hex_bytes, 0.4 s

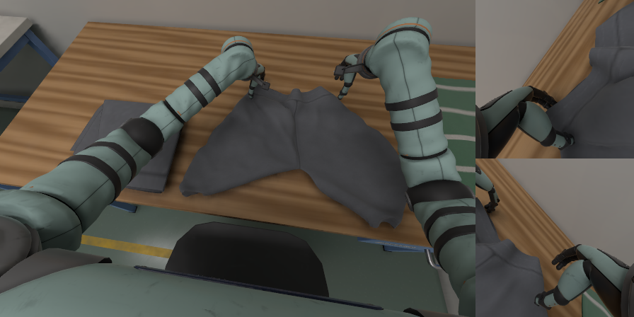R 273 404 405, 0 100 0, 16 0 99, 57, tips 12 5 105, 18 74 105, 3 74 106. L 48 487 483, 0 100 0, -44 0 -90, 54, tips 13 -6 105, 18 -73 105, 3 -72 105. Base. Head 8 55. Camera 1302, -2 91 42, 100 3 0

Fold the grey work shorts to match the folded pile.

8007FC7FD8008008004B58008008008008008008008008007FE8038218008008007487FE7D87FF7FF82F800800822801800800800800800
